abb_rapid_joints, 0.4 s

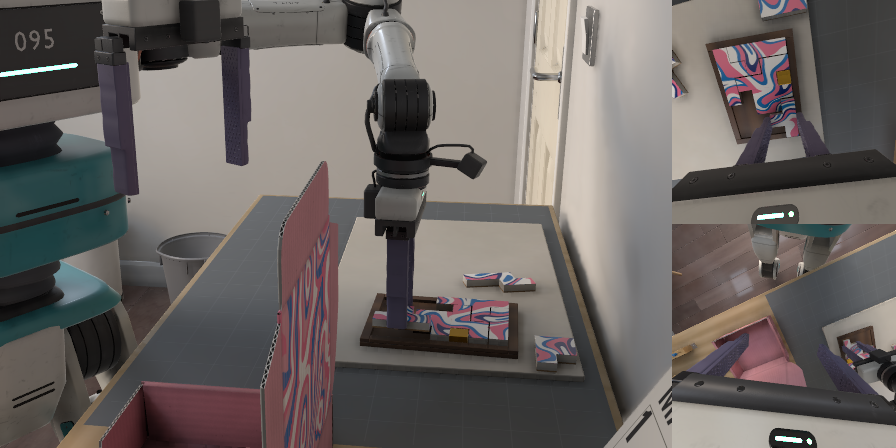R joints 114 11 -86 95 -66 96 -94, 372 12 282, 0 0 -100, 0 100 0, 128. L joints 94 60 -107 108 -93 76 77, 429 297 47, 0 0 -100, 48 -88 0, 46. Torso joints 348. Base. Camera 1004 -509 491, -61 72 -32, 77 64 0
T_ROB_R: MoveAbsJ [113.9,11.3,-85.9,94.6,-65.7,96.4,-94.5], vmax, fine, tool0;
T_ROB_R: g_MoveTo 128.0;
T_ROB_L: MoveAbsJ [94.0,60.1,-107.4,108.4,-92.6,76.2,76.8], vmax, fine, tool0;
T_ROB_L: g_MoveTo 46.1;
Set_torso [348.0];
Set_base [0.0,0.0,0.0];

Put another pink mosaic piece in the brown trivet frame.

T_ROB_L: MoveAbsJ [92.6,60.0,-107.8,108.0,-93.6,74.9,76.7], vmax, fine, tool0;
T_ROB_L: g_MoveTo 41.3;
Set_base [-0.2,0.0,0.0];
